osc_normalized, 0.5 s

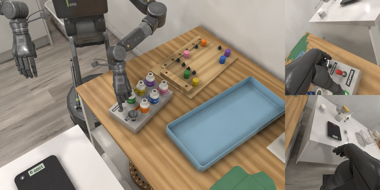R 519 -221 316, 0 0 -100, 100 0 0, 96, tips 15 -12 123, 21 106 124, 4 106 125, -13 107 122, -28 104 102. L 621 111 116, 4 1 -100, -100 1 -4, 67, tips 15 10 124, 15 -100 126, 6 -43 75, -10 -40 66, -22 -40 60. Base. Camera 1396 43 1081, -62 14 -77, 22 98 0

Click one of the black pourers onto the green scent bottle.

[-0.002, 0.003, 0.001, 0.000, 0.000, 0.000, -1.00, 0.000, 0.000, 0.000, 0.000, 0.000, 0.000, 0.000, 0.000, 0.000, 0.000, 0.000, 0.000, 0.000, 0.000, 0.000, -0.309, 0.494, 0.193, 0.005, 0.010, 0.162, 0.14, 0.001, -0.058, 0.002, 0.001, 0.118, 0.001, 0.000, 0.000, 0.000, 0.000, 0.000, 0.000, 0.000, 0.000, 0.000, 0.000, 0.000, 0.000]
